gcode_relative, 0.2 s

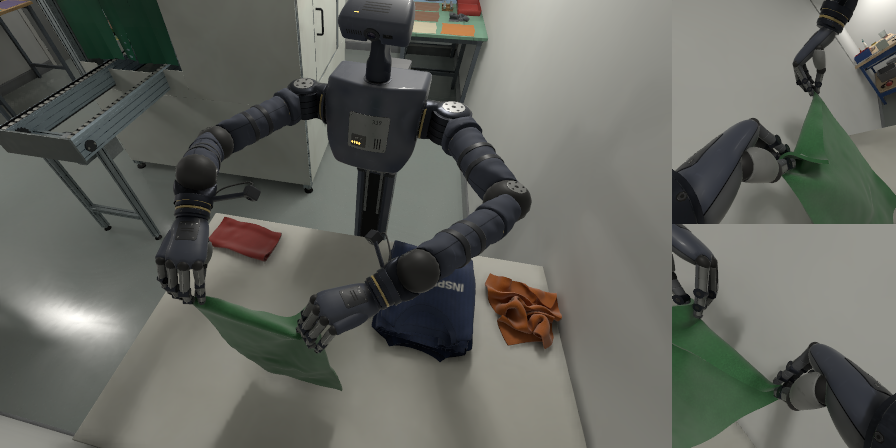R 776 -134 1251, 46 5 -88, 79 44 44, 0, tips 15 39 125, 23 52 126, 4 52 126, -12 47 121, -28 49 109. L 753 67 1206, 39 -44 -81, -54 60 -59, 0, tips 20 -44 124, 22 -57 127, 4 -45 124, -12 -47 121, -28 -49 109. Base. Camera 960 198 1767, -62 -23 -75, -33 94 -1

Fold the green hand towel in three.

T1 G91 G1 X0.0 Y0.0 Z-0.4
